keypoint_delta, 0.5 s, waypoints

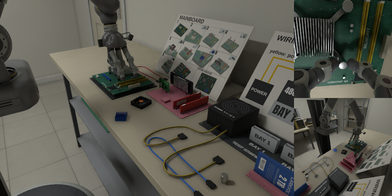R -138 374 949, 10 98 -14, 54 -17 -82, 14, tips 0 -20 176, 30 106 171, 0 17 178, -30 106 171. Camera 434, -1 47 88, 100 2 0

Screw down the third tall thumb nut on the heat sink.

R490501481497500506540498566t500498500i500509495m500504500r500508494
